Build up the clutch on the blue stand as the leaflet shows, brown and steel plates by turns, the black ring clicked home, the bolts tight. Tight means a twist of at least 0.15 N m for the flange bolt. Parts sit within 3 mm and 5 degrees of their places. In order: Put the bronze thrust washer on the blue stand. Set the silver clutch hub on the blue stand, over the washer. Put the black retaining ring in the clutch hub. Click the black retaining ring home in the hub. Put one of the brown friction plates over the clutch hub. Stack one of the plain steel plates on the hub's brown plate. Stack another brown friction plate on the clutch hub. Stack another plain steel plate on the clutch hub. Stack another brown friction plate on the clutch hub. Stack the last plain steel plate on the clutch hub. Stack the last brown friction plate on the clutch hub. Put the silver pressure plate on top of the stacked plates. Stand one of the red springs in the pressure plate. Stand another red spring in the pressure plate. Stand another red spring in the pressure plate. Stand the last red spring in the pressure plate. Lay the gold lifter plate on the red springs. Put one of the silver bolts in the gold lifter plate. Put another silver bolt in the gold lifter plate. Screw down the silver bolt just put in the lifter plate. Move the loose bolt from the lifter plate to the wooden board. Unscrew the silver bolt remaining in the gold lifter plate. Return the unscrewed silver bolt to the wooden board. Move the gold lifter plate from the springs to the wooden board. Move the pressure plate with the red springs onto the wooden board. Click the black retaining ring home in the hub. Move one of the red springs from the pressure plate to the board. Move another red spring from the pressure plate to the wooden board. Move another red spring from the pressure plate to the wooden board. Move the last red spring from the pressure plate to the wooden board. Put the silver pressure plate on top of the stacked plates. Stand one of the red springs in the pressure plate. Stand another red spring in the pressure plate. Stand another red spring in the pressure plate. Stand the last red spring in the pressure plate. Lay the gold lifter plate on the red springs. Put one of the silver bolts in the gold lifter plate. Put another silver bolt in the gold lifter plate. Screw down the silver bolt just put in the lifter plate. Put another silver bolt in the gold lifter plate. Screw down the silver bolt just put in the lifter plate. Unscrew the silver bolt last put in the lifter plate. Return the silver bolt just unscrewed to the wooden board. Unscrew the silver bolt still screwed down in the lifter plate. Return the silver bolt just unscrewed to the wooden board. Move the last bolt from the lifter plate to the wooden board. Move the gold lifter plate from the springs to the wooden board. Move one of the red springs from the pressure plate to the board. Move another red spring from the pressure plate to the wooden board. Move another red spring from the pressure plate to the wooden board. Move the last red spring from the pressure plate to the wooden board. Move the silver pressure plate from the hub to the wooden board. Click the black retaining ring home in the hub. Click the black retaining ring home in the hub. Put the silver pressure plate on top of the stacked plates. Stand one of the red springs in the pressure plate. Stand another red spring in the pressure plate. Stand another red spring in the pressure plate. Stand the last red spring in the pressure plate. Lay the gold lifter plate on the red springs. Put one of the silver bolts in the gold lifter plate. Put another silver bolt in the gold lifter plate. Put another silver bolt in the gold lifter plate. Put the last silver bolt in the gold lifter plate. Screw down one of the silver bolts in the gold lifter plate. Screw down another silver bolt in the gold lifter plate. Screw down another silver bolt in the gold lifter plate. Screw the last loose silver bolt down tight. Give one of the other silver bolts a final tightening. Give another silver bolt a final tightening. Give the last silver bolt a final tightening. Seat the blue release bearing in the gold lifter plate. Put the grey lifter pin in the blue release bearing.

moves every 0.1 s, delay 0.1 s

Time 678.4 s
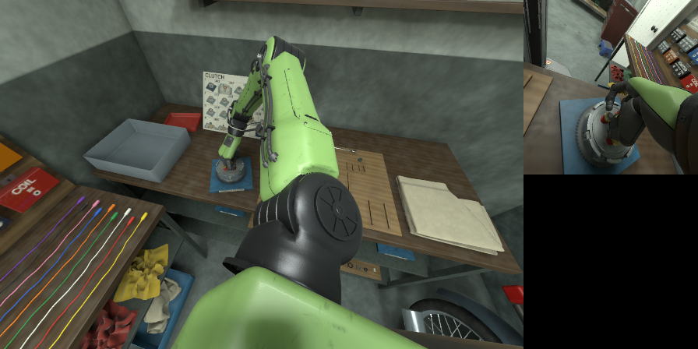C552 R473642373501600504442504418002t510534606i526558608m507544569r490542562e513540355 E434552

Rt499500500i501500500
Rt499500500i500501500m500500502r500499502
Rt502499501i497502500m499499505r500499504
Rt505498501
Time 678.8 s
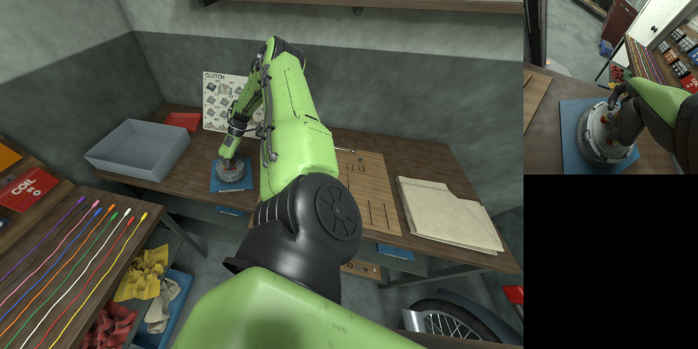C552 R473642373501600504442504418004t512533606i523560608m507544570r490541563e513540355 E434552

hold
R500499500t502499500i498501500m500500501
hold
hold
hold
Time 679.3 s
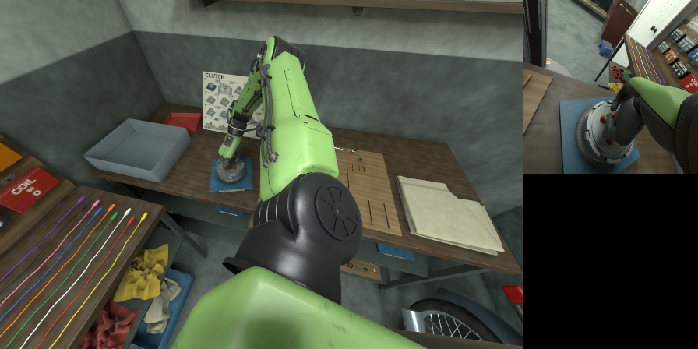C552 R473642373501600504442503418007t518531606i518563608m506543574r490541566e513540355 E434552

Rt500505500i501495500
hold
Ri501495500
Ri500495500
Rt500496500i500495500
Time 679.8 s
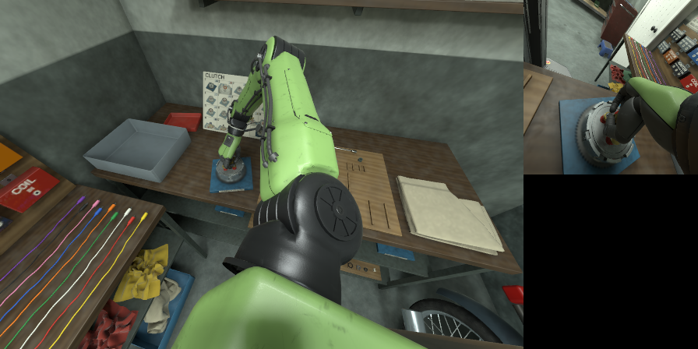C552 R473642373501600504442503418000t518536607i519558608m506543574r490541566e513540355 E434552

Rt500497500i500499500
Rt500501498i500497497m500500499r500500499
Rt501506497i501494496m500500497r500500497
Rt501509496i502492495
Rm500500497r500500497
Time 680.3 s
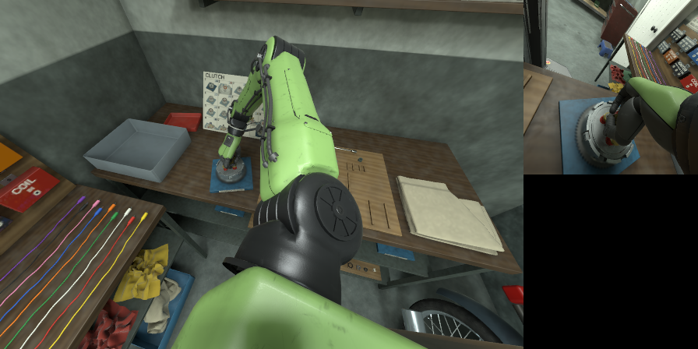C552 R473642373501600504442503418000t518535606i519556608m506543573r490541565e513540355 E434552

Rt500507497i501493496m500500497r500500497
Rt500506497m500500497
Rm500500497r500500497
Rm500500497
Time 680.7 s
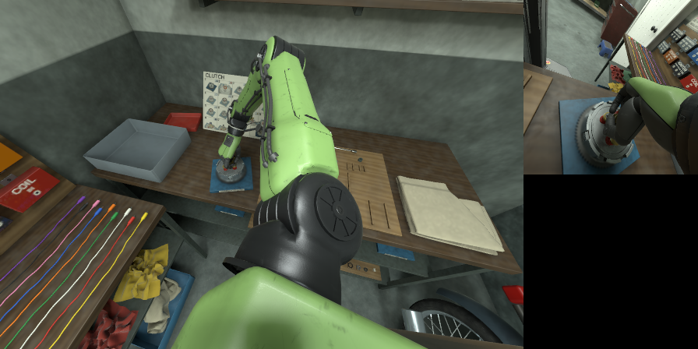C552 R473642373501600504442503418000t518535606i518556608m506543569r490541561e513540355 E434552

Rt500503499i501495498m500500497r500501497
Rm500500497
Rt500503498m500501498r500501498
Rt500504498i501494497m500501498r500501498
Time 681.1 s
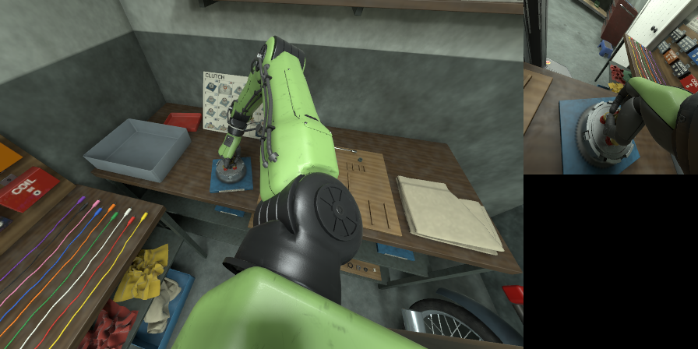C552 R473642373501600504442503418000t518535606i519556608m506544565r490542558e513540355 E434552

Ri501495497
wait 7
Rt501507497i501494497m500500501r500500501
Rt500499499i500503499m500500502r500499502
Rt500497500i500505500m500500503
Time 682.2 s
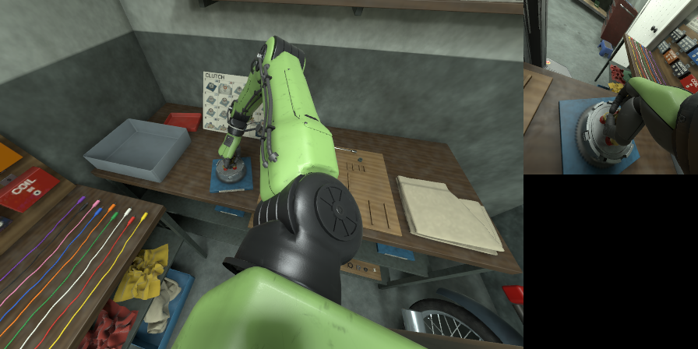C552 R473642373501600504442503418000t518535606i519556608m506544564r490543556e513540355 E434552

Rm500500503r500499502
Rt501498501r500500502
Ri499501500m500500502r500500502
Rt501500500i499499500r500500502
Rt501503499i500496499m500500502
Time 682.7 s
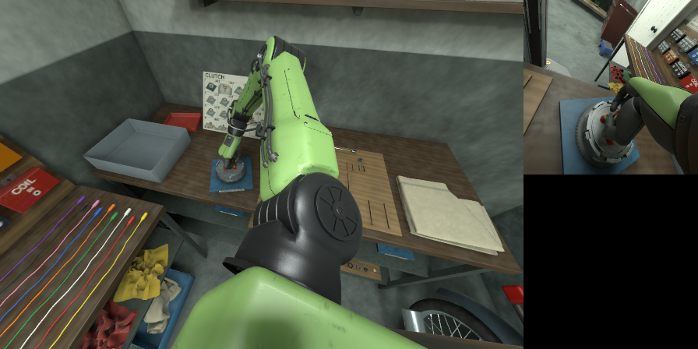C552 R473642373501600504442503418005t519532606i518561608m506544568r490542560e513540355 E434552

Rt501508497i502490497r500500501
Rt500512495i502487495r500500501
Rt498511496i502488495m500500501
hold
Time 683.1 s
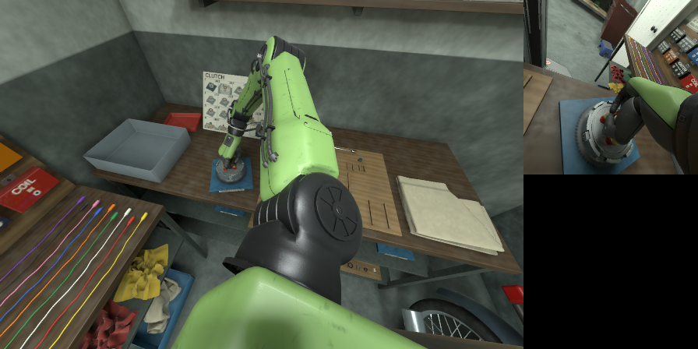C552 R473642373501600504442503418000t519535606i518556608m506544569r490541561e513540355 E434552

hold
Rt499512494
Rr500500501
Rt499513493i502488494m500500501
hold
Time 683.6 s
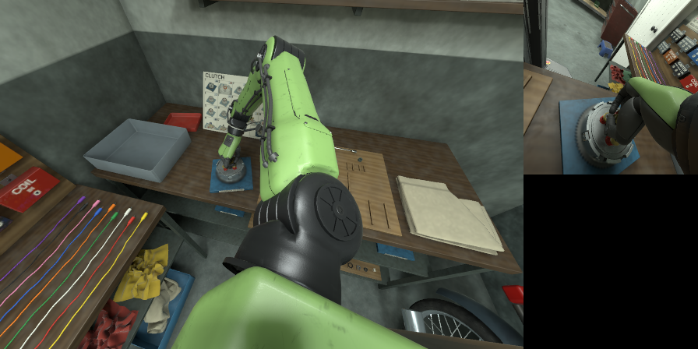C552 R473642373501600504442503418000t517536607i519556608m506544570r490541562e513540355 E434552

Rt500513493
Ri497488493
Rt495502499i501499499
Rt494499499i503501500
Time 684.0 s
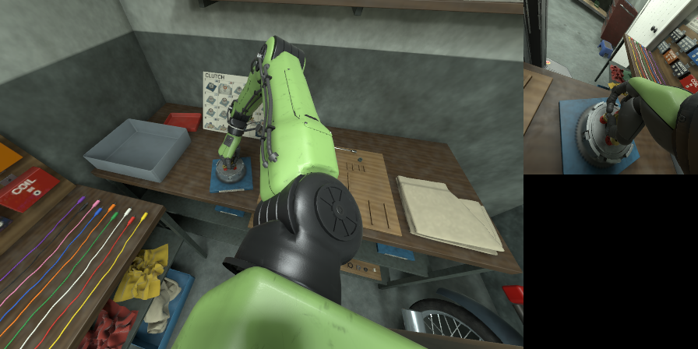C552 R473642373501600504442503418000t515536607i525554609m506544570r490541562e513540355 E434552

Rt493499499i503503500
Rt498497499i501504500
Rt503497500i497505500
Rt508496500i493504500
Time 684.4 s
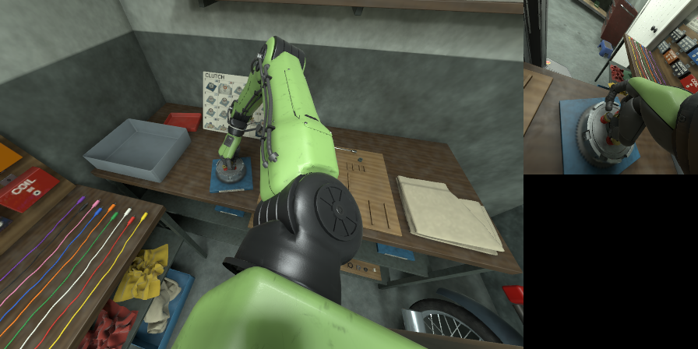C552 R473642373501600504442503418000t509535606i527557608m506544570r490541562e513540355 E434552

Rt509498500i492503500
Rt506500499i494499499
Rt503505498i499493497
Rt501511496i501488495
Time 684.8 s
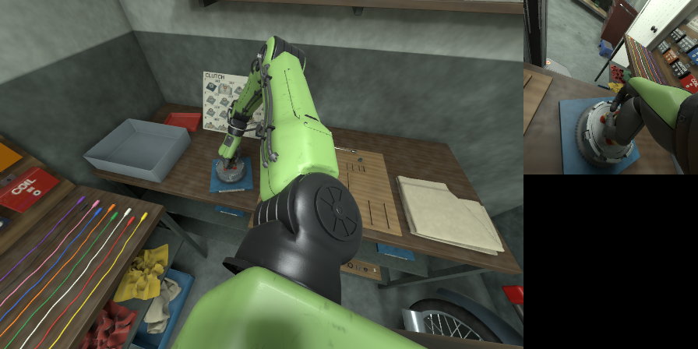C552 R473642373501600504442503418003t518533606i518559608m506544570r490541562e513540355 E434552

Rt501512496i502487495
Rt498508497
Rt498504499
Ri502491495
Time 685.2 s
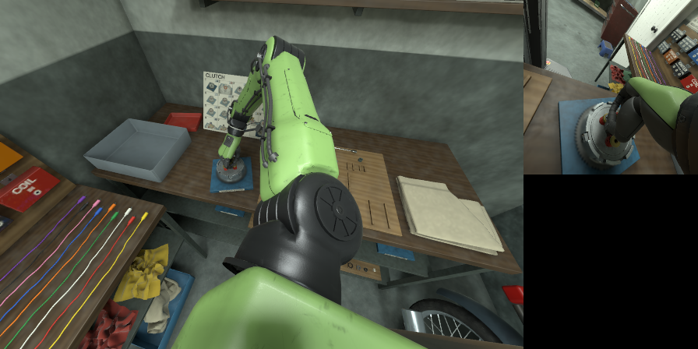C552 R473642372501600504442503418000t518542603i519554607m506544570r490541562e513540355 E434552

Rt499504498
Rt499505498
Rt498505498
Rt498506498
Ri502491496
hold
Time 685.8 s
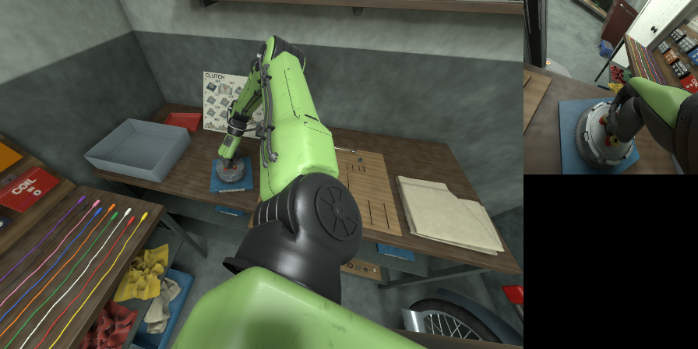C552 R473642373501600504442503418000t516543604i520554608m506544570r490541562e513540355 E434552

Rt494493502i505501500
Rt493490502i503506501
Rt495490502
Rt501493501i499506500
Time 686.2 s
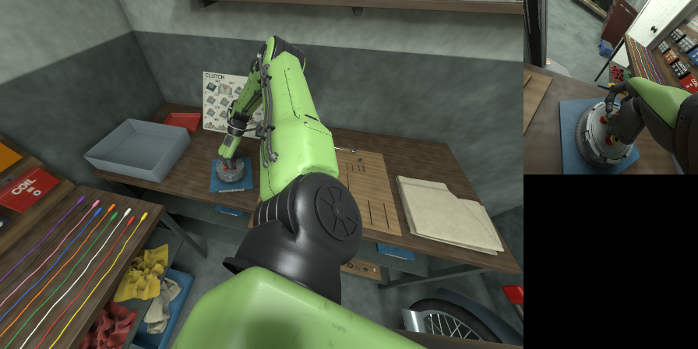C552 R473642373501600504442503418000t510539605i527555608m506544570r490541562e513540355 E434552

Rt506495501i494505500
Rt509496501i491504500
Rt507499500i493501500
Rt504503499i497495499
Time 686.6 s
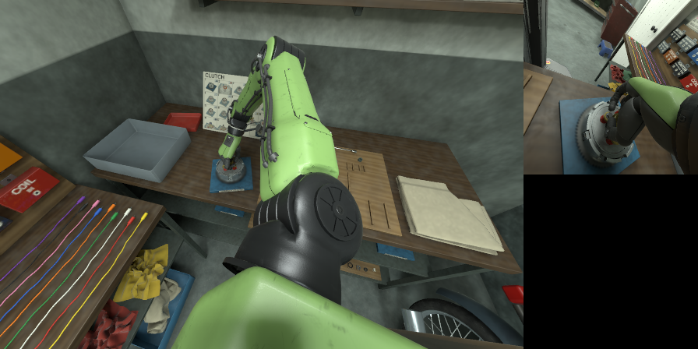C552 R473642373501600504442503418005t516533606i520561608m506544570r490541562e513540355 E434552

Rt502509497i501489497
Rt501512496i502486495
Rt499511496
R500500500i502488494
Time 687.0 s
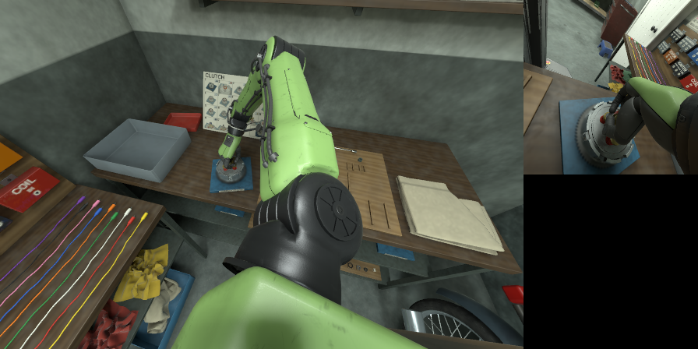C552 R473642373501600504442503418000t518535606i519556609m506544570r490541562e513540355 E434552

hold
Rt499512494
hold
Rt499513493
hold
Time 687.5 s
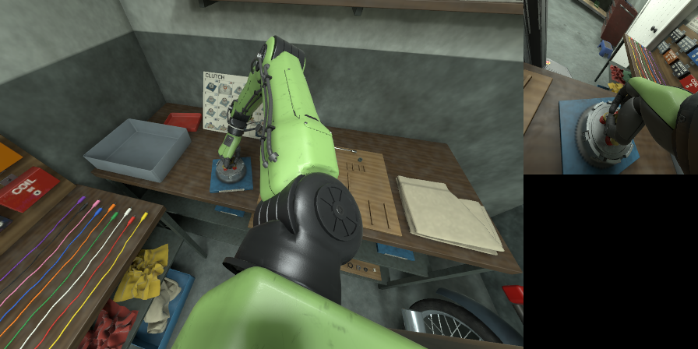C552 R473642373501600504442503418000t517535607i519556609m506544570r490541562e513540355 E434552

Rt499514494
Ri502488494
Rt500510495i503491496
Rt497505497i506496498
Rt493499498i508500499
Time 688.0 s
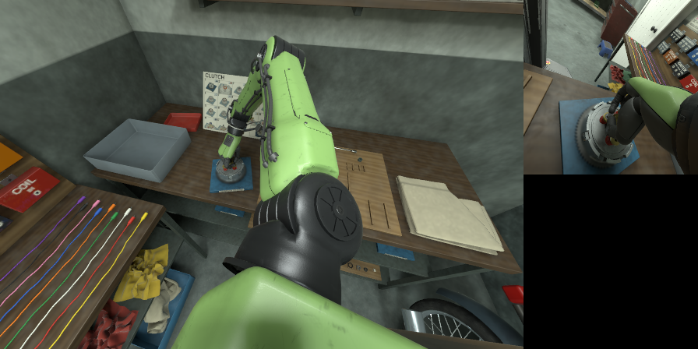C552 R473642373500600504442503418000t515536608i522556609m506544570r490541562e513540355 E434552

Ri504502499
Rt499497499i501504500
Rt504496500i496504500
Rt508497500i493504500
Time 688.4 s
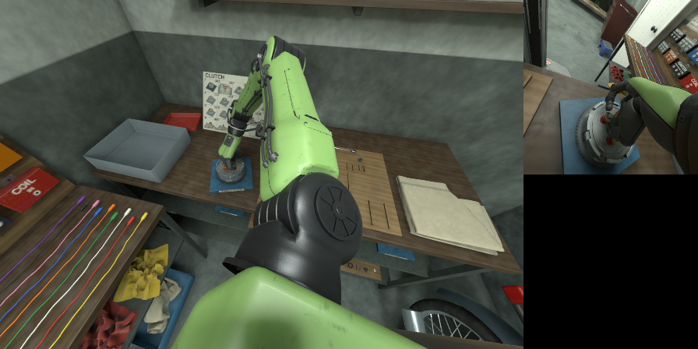C552 R473642373501600504442503418001t510535606i527558608m506544570r490541562e513540355 E434552

Rt501500500i499500500
Rt499500500i501500500m500500501r500500501
Rt501499501i497502500m500500503r500499503
Rt504497501i494503500m500499504r500499504
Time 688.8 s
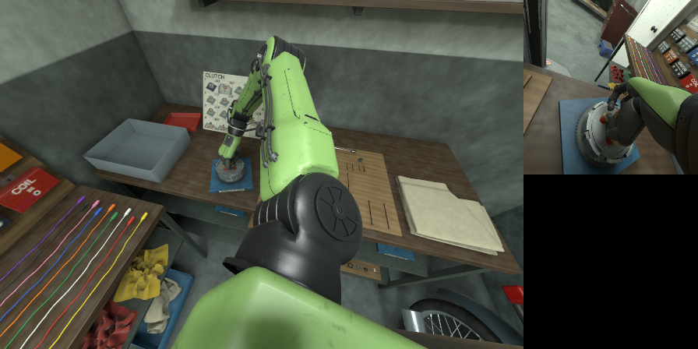C552 R473642373501600504442503418003t513534606i524559608m506544571r490541563e513540355 E434552

Rt504504501i495495500
Rt502505500i498495500m500500501
Ri500494500
Ri501494499
